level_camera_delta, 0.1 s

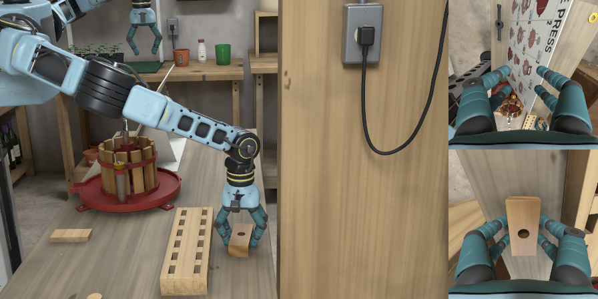R 23 573 1042, 0 100 0, -99 0 16, 42, tips 19 -29 131, 19 30 131, -19 29 132, -19 -28 131. L -265 245 1708, 0 100 0, 99 0 16, 40, tips 18 28 131, 19 -28 131, -19 -28 131, -19 28 131. Base. Camera 596, -1 33 94, 100 3 0

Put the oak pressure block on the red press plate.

R500500500500500500480t500525491i500463485m500463485r500536485 L500500500500500500501i500499500m500500500r500500500 B500500500
